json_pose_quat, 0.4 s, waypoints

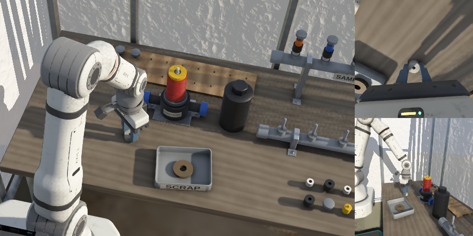R 419 -80 18, -1 0 -100, 66 75 -1, 29. Camera -530 -320 1354, 61 7 -79, 19 -98 6
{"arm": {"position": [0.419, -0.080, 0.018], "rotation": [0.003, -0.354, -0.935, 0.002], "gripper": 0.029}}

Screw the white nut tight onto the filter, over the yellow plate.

{"arm": {"position": [0.420, -0.080, 0.052], "rotation": [0.003, -0.355, -0.935, 0.001], "gripper": 0.000}}
